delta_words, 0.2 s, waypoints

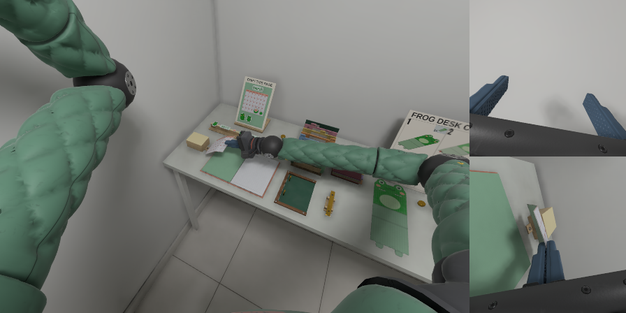R -29 645 668, -83 33 44, -30 -94 16, 1. L -457 -251 239, -85 -32 42, 14 62 77, 110. Base. Head -12 47. Camera 749, 0 74 67, 100 0 0

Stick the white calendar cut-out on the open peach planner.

R right 25 down 8 near 14 tipaway 0 open 1 L right 0 B500500500
